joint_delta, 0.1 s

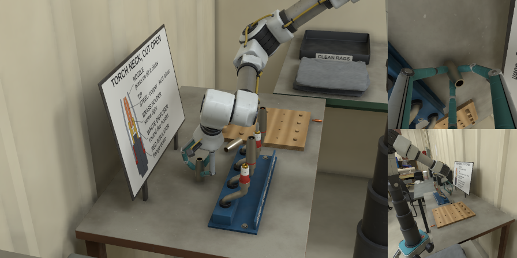R joints 49 26 -82 93 40 -105 148, 533 -178 43, 5 -44 -90, 14 -89 44, 23, tips 0 -17 198, 16 10 198, -16 10 198. Torso joints 503. Base. Camera 831 1052 869, -20 -86 -48, -97 24 -2

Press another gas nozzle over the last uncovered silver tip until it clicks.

R498499499495498505499485t500509497i478492492m523493491 B500500500
